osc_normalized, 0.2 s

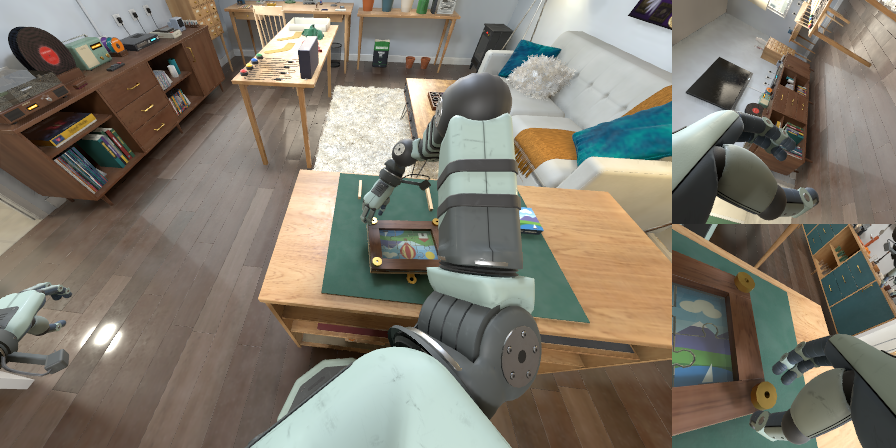R 411 -380 75, 0 -1 -100, -12 99 -1, 38, tips 12 14 104, 20 65 105, 5 65 106, -8 34 55. L 524 328 156, 41 10 -91, -89 27 -37, 39, tips 12 -13 105, 20 -65 105, 5 -65 105, -8 -34 55. Base. Head -34 52. Camera 116 -42 601, 51 -34 -79, -56 -83 0

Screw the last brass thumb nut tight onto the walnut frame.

[0.006, -0.001, 0.001, 0.009, 0.008, 0.554, 0.03, 0.000, 0.000, 0.000, 0.000, 0.000, 0.000, 0.000, 0.000, 0.000, 0.000, 0.000, 0.000, 0.000, 0.000, 0.000, 0.000, 0.000, 0.000, 0.01, 0.000, 0.000, 0.000, 0.000, 0.000, 0.000, 0.000, 0.000, 0.000, 0.000, 0.000, 0.000, 0.000, 0.000, 0.000, 0.000, 0.000]
